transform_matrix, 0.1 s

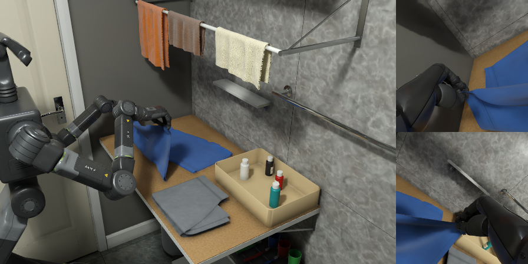R 564 -51 1066, 47 3 -88, 88 4 47, 0, tips 15 44 125, 22 54 127, 2 51 125, -12 47 122, -28 49 109. L 580 362 934, 40 15 -91, -85 -31 -42, 0, tips 15 -39 124, 22 -51 126, 5 -49 125, -12 -47 122, -28 -49 110. Base. Camera -62 -1398 1806, 45 76 -46, 86 -51 -1
right matrix: -0.050 0.884 0.465 0.564 0.999 0.043 0.026 -0.051 0.003 0.466 -0.885 1.066; gripper: 0.000; thumb: 0.015 0.044 0.125; index: 0.022 0.054 0.127; middle: 0.002 0.051 0.125; ring: -0.012 0.047 0.122; little: -0.028 0.049 0.109
left matrix: 0.342 -0.852 0.396 0.580 -0.940 -0.308 0.148 0.362 -0.004 -0.423 -0.906 0.934; gripper: 0.000; thumb: 0.015 -0.039 0.124; index: 0.022 -0.051 0.126; middle: 0.005 -0.049 0.125; ring: -0.012 -0.047 0.122; little: -0.028 -0.049 0.110
base: 0.000 0.000 0.000

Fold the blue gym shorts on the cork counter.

right thumb: 0.019 0.079 0.107; index: 0.019 0.031 0.117; middle: 0.004 0.041 0.120; little: -0.028 0.050 0.109
left matrix: 0.342 -0.852 0.396 0.580 -0.940 -0.309 0.148 0.362 -0.004 -0.423 -0.906 0.933; thumb: 0.020 -0.072 0.107; index: 0.019 -0.030 0.116; middle: 0.005 -0.040 0.120
base: 0.049 0.000 0.002
